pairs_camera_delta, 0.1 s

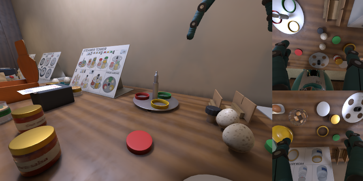R 364 -83 -71, 0 95 30, -88 -14 46, 126, tips 0 -75 146, 12 74 147, -12 74 147. L 212 -144 227, 0 96 30, 88 14 -46, 126, tips 0 75 145, 12 -74 147, -12 -74 147. Base. Head 29 17. Camera 183, 0 -96 -30

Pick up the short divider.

R: position x=-1 y=+0 z=+0 | L: position x=-1 y=+0 z=+0 | base forward=+4 left=-17 turn_left=-0.3
